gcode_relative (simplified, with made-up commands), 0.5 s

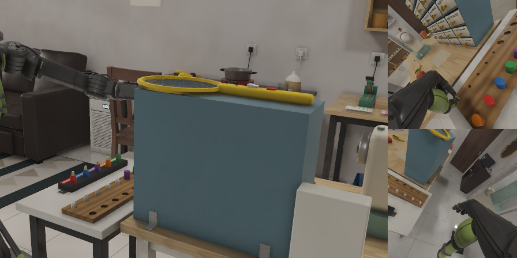R 482 -123 287, 0 0 -100, 100 0 0, 96, tips 15 -12 123, 21 106 124, 4 106 125, -13 107 122, -28 104 102. L 626 449 53, 3 -2 -100, -97 25 -4, 0, tips 15 -36 125, 16 -56 126, 6 -44 72, -10 -41 64, -21 -39 58. Base. Camera 1472 -646 538, -55 79 -27, 81 58 4

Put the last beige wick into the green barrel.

T2 G91 G1 X-0.9 Y-1.3 Z12.2
T2 M100 (thumb) 0.6 -2.3 -2.0
T2 M100 (index) 0.8 2.4 -0.6
T2 M100 (middle) 0.0 -0.1 -3.8
T2 M100 (ring) 0.1 0.1 -2.8
T2 M100 (little) -0.1 -1.0 -1.9
